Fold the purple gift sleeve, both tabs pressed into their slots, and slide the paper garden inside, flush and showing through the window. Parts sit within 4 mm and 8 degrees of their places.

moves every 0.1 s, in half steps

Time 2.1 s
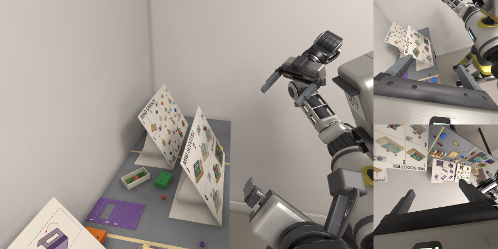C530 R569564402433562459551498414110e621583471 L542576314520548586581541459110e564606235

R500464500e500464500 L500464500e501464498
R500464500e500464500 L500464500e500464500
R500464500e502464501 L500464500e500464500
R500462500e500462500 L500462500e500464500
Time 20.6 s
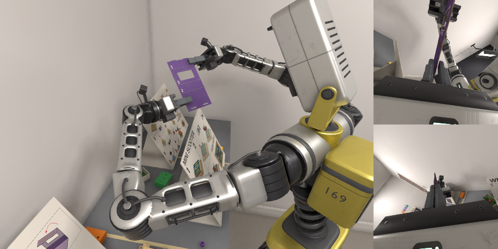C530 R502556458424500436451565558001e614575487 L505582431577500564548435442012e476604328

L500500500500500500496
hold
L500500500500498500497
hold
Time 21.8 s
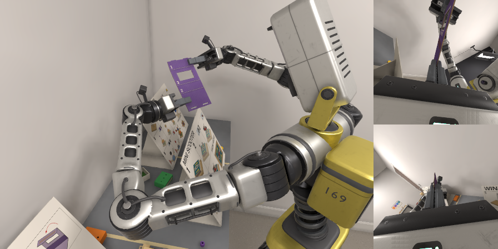C530 R502556459424500436443548567001e613577487 L505582431577500564547431444001e476604328

R500502500541500536500 L501498498491500492500
R499504502541502536500 L501496498491500492500
R499504502541502536500 L501496498492500492500
R499504502542500534500 L500496500492500492500
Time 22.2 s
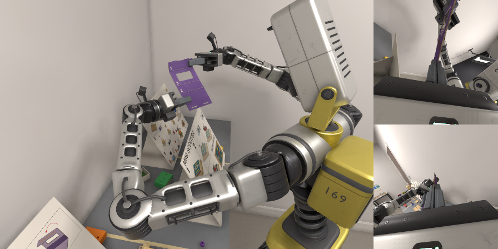C530 R502557459423500436436514576001e612580487 L505582431577500564543426449001e476603328

R500502500542500534500 L499496502491500492500
R503502499541500536500 L497498501491500492500
R503500497541500536500 L497500501491500492500
R503500497541500536500 L497500503491500492500
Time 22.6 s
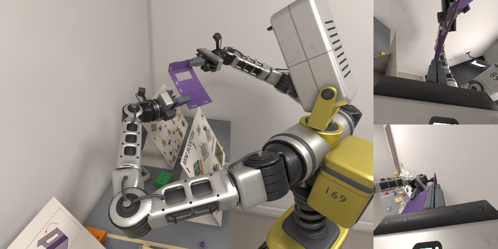C530 R503557458424500435439469573001e612583487 L505581432577500564538419455001e476602328

R504500495541502536500 L497500503492500492500
R504498495542502534500 L496500505492500492500
R504498495542500534500 L495500507491500492500
R505498493541500536500 L493502506491500492500
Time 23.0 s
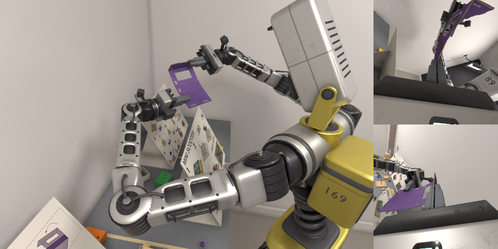C530 R503557457423500436449438560001e611586487 L504581433577500564534415460001e475602330

R505498493541500536500 L493502506491500492500
R507498494541500536500 L495502507491500492500
R508498492541500536500 L494502508491498492500
R508498491542500534500 L492502509491498492500
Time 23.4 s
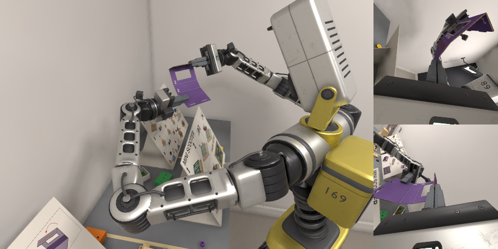C530 R505557455423500436472410533001e611589488 L503582434577500564528410467001e475602331

R509498489542500534500 L489502510491500492500
R510498487541500536500 L488502512491500492500
R510500487541500536500 L490500513491500492500
R512500488541500536500 L490498513491498492500
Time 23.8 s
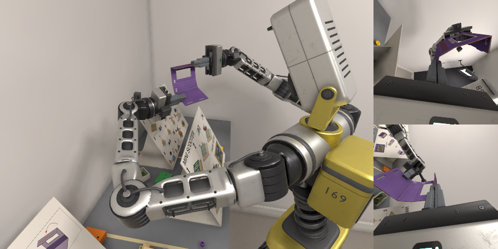C530 R507557453423500436494400507001e612592488 L500582437577500564523407472001e475602334

R510504487542500534500 L490496513491498492500
R510506487542500534500 L487494514491498492500
R510508487541500536500 L487492514491500492500
R509510489541500536500 L490492513491500492500
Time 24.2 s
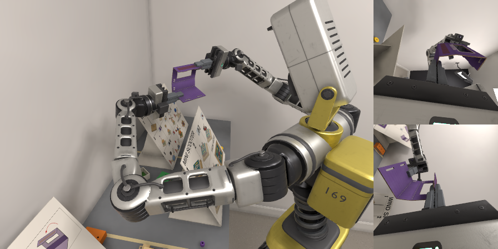C530 R509558450423499436523407473001e613596488 L498581440577500564517403480001e474601337

R509510489542500534500 L492490509491500492500
R509512489540500533500 L492488509492498492500
R507514490540500533500 L493486510492498492500
R505516493542500534500 L493486510491500492500
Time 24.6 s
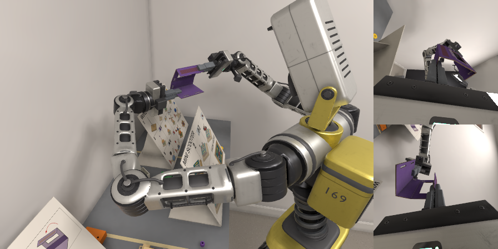C530 R511559448424499436545428447001e613600487 L496579442576501564512402487001e474600340

R503516493542500534500 L495484507491500490500
R502518495543500532500 L496482505493500490500
R502518496543502532500 L498480504493500490500
R500522500543502532500 L502482501492502492500
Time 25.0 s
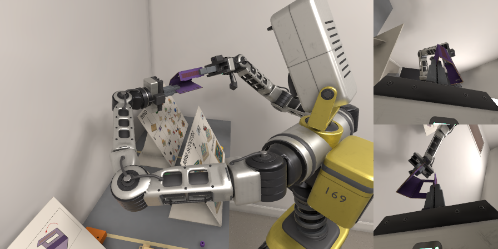C530 R512562446424499435560462430001e613605486 L495576443576501565505400495001e473598342

R499522502541502531500 L503482499492502492500
R497520501539502530500 L503484499492502492500
R497514501534500526500 L501488498494500493500
R497510501524500519500 L503490499495500496500
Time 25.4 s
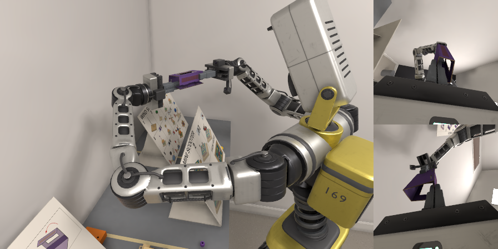C530 R512566447424500435564492424001e612609485 L495573443576500564501400499001e473597343

R499506502513502510500
hold
hold
hold
hold
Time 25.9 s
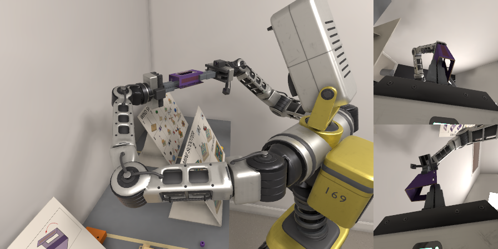C530 R512566447423500436564499423001e612610485 L495572443577500564500400500001e473597343

L500500500
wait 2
R500502500
hold
R500504500
R498506499
R497506501
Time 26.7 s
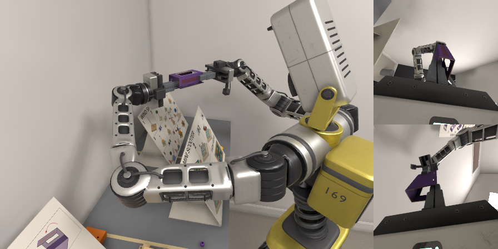C530 R512567447423500436564499423001e612611484 L495572443577500564500400500001e473597343

R497506501
R499506502
R499506502
R499508502
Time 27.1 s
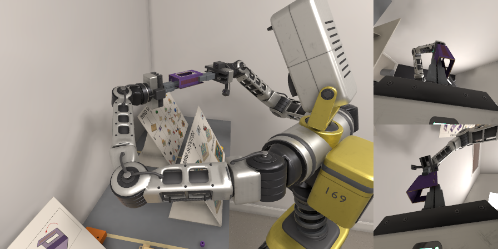C530 R512568447423499436564499423001e612611484 L495572443577500564500400501001e473597343

R500510500
R500508500501500498500 L500496500501500498500
R498504499
R498498499
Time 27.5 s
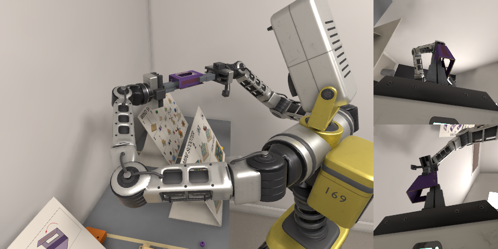C530 R512568447423499436564499423001e612612484 L495572443577501564500400501001e473596343

R498492499
R500494500
hold
hold
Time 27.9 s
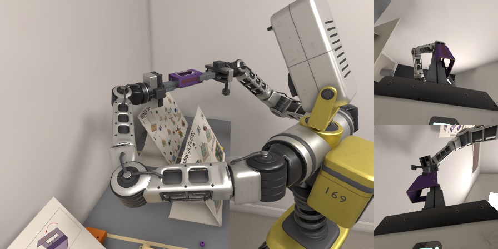C530 R512567447423500436564499423001e612611484 L495572443577500564500400500001e473596343

L500502500
hold
hold
R500498500500500500512
hold
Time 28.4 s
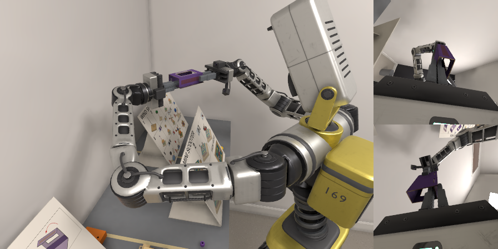C530 R512567447423500436564499423013e612610484 L495572443577500564499400500001e473597343

hold
hold
R514500513
R540500533
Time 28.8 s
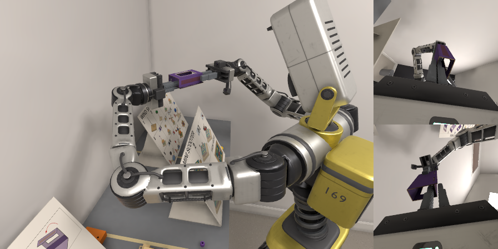C530 R514567449423500436564499423013e613611485 L495572443577500564499400500001e473597343

R544502539492502488540
R524502524475502467540
R503500508464502452540
R496500505462504446531
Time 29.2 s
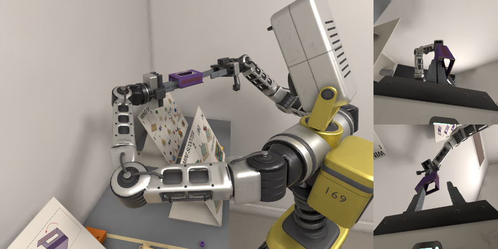C530 R519567454423508436559469425071e619607487 L495572443577500564500400500001e473597343

R498500505462506446500
R499500506460508447500
R499500508460510447500
R498502505462512446500
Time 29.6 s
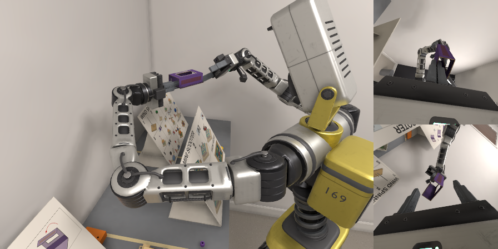C530 R518567455425519437534429438084e620598489 L495572443577500564500400500001e473597343

R498500505464514447500
R498500504463516449500
R498500505462518448500
R499500506462520446500
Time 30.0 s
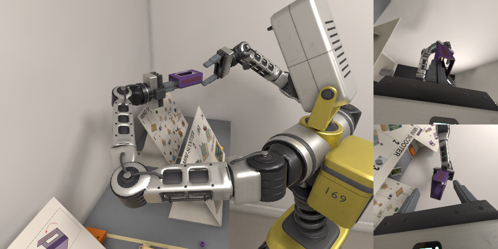C530 R518567456427531439495409459084e620589489 L495572443577500564500400500001e473597343

R499500506463522449500
R498500504465524450500
R498502505465524450500
R498500505465526450500
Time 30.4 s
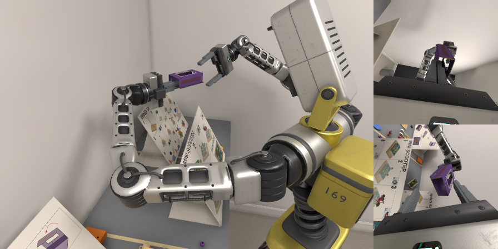C530 R518568457431542442456411488084e619580489 L495572443577500564500400500001e473597343

R498500505467528451500
R498500505467530451500
R498500505469532451500
R498500505468534453500
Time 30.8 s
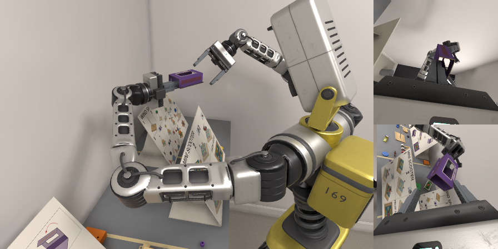C530 R517567458435553445428434521084e617572487 L495572443577500564500400500001e473597343

R499500506470536454500
R499502506470538454500
R498500504470538454500
R498500505472540455500
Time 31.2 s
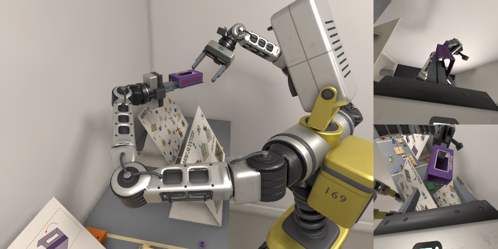C530 R517568460441563450422469554084e615565484 L495572443577500564500400500001e473597343

R497500503476538459500
R491500496481532468500
R484500491486524477500
R480500487489518484500
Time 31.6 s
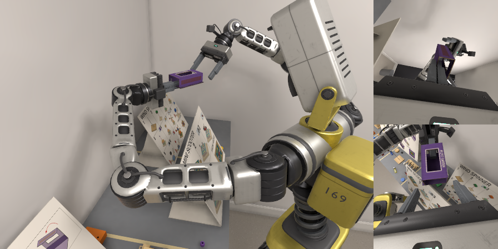C530 R515568459444569453431492572084e611559481 L495572443577500564500400500001e473597343

R475500482493512490500
R473500477496506494500
R471502476498504495495
R469500476
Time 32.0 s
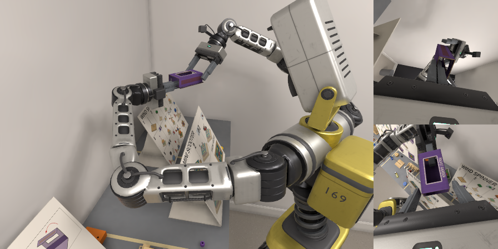C530 R508568454446571454435500576079e605557478 L495572443577500564500400500001e473597343

R476500481500502500495
hold
R499500497500500500495
hold
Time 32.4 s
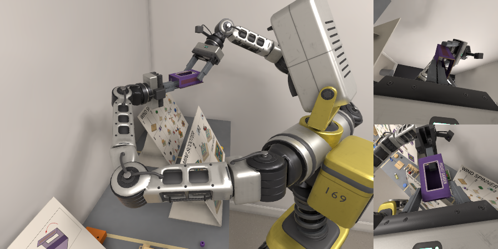C530 R506568452446571455436500576069e603556476 L495572443577500564500400500001e473597343

R500498500500500500495
hold
R500500500500500500495
hold
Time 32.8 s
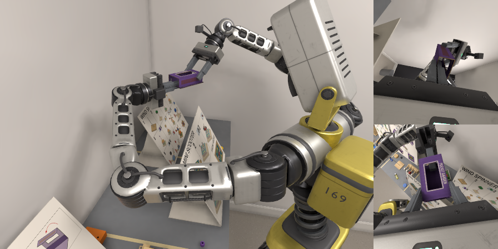C530 R506568452446571455436500577061e603556476 L495572443577500564500400500001e473597343

R500500500500500500495
hold
R500500500500500500495
hold
hold
L500500500500500500512
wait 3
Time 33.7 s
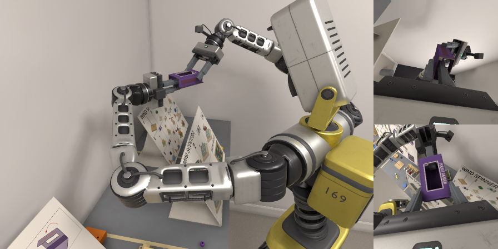C530 R506568452446571455436500577061e603556476 L495572443577500564500400500013e473597343

L488500488
L465500469
L449500458
L444500454
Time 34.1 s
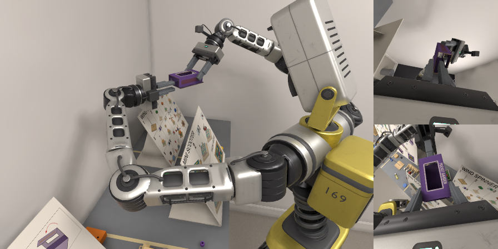C530 R506568452446571455436500577061e603556476 L489572437577500564499400500013e473596339

L453508462499500506540e501492483
L473524477502500516540e501492487
L484544486504502530540e500496496
L484564486507504544532e499498497
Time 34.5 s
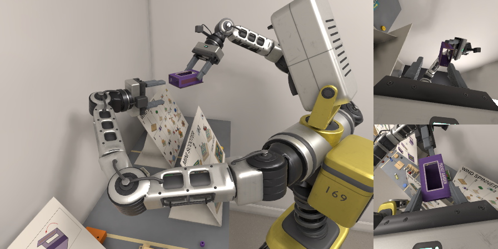C530 R506568452446571455436500577061e603556476 L482577431576508564511401499061e473595336

L480574485508508552500e501494494
L479576482507510553500e500494496
L478576481505512553500
L477576483505514553500
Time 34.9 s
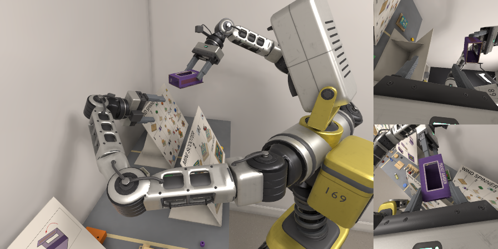C530 R506568452446571455436500577061e603556476 L477593428572534560548413491083e473595335

L476578485505516553500
L473578486503518552500
L473576488502522551500
L472574490501524548500
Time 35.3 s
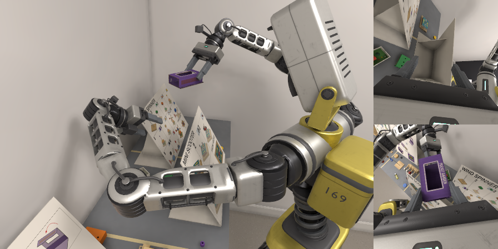C530 R506568452446571455436500577061e603556476 L471610425562558552575437480083e473595336

L471574492501526548500
L468574493499528548500
L467572494497530547500
L467572496496532544500
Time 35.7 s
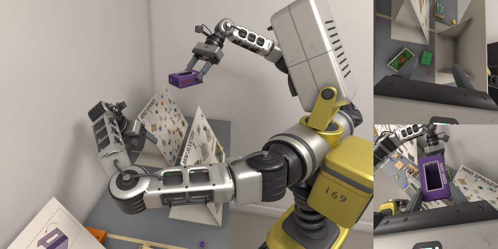C530 R506568452446571455436500577061e603556476 L465626423548578540587466463083e473596339

L465572500494534543500
L462570501491534540500
L462568501489536539500
L462568501489538539500
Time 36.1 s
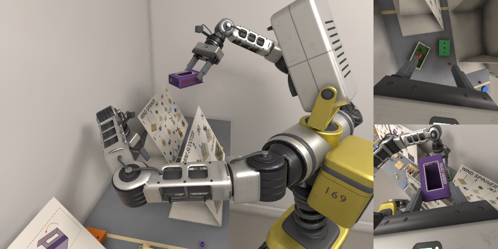C530 R506568452446571455436500577061e603556476 L457641423530592525581489442083e473598346

L462566503489536535500
L463566505487532529500
L464564506491522520500
L466564507496510509500
